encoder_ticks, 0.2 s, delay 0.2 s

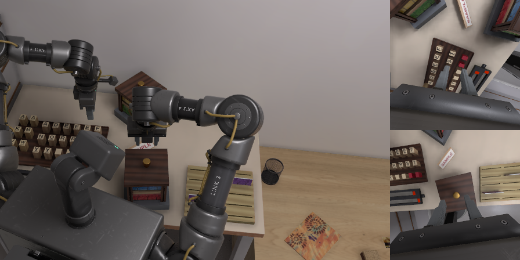R joints 135 6 -95 115 -69 28 -1, 408 -1 268, 20 9 -98, 43 -90 0, 44. L joints 132 31 -120 110 -72 31 100, 490 249 201, 0 0 -100, -90 -43 0, 28. Torso joints 719. Base. Camera -323 -337 1266, 63 16 -76, 35 -93 10
3585,2118,971,3355,1268,2364,2037,44,3546,2404,684,3301,1224,2397,3185,28,719,0,0,2048

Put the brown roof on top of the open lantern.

done
